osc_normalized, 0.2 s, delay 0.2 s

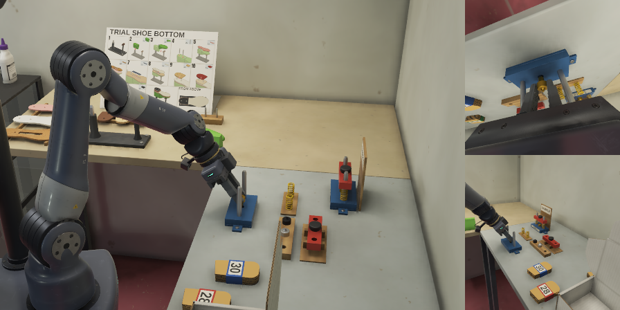R 496 171 54, 54 -18 -82, 32 95 1, 20. Base. Camera 287 -1069 821, 14 88 -46, 99 -15 0

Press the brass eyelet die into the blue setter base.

[0.004, -0.001, -0.020, 0.000, 0.000, 0.000, 1.00, 0.000, 0.000, 0.000]
